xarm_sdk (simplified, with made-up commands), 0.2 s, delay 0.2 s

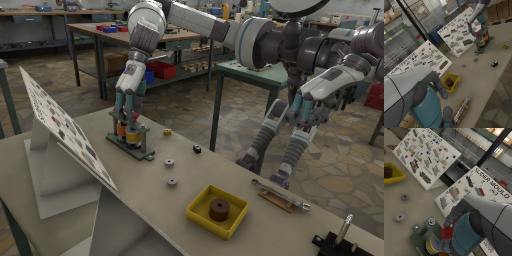R 811 -206 137, 0 0 -100, 94 34 0, 24, tips 21 34 153, 31 80 154, 6 77 154. L 611 278 214, 0 0 -100, -90 43 0, 10, tips 24 -37 133, 26 -80 135, 9 -54 93. Base. Camera 1280 444 514, -68 -57 -47, -67 74 7
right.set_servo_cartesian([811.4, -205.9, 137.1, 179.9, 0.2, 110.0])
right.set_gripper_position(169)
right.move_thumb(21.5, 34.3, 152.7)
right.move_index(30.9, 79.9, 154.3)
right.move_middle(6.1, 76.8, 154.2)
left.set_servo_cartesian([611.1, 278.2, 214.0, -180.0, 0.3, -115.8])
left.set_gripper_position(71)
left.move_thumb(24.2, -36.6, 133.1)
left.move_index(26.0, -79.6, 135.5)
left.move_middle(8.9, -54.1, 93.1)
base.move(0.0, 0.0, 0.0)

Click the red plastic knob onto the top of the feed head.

right.set_servo_cartesian([811.3, -205.5, 128.6, 179.8, 0.3, 110.0])
right.set_gripper_position(62)
right.move_thumb(25.5, 61.3, 143.7)
right.move_index(29.3, 61.8, 148.3)
right.move_middle(6.1, 68.4, 150.3)
left.set_gripper_position(72)
left.move_thumb(24.3, -36.0, 132.8)
left.move_index(25.9, -79.6, 135.4)
left.move_middle(8.9, -54.1, 92.8)
base.move(0.0, 0.1, 0.0)
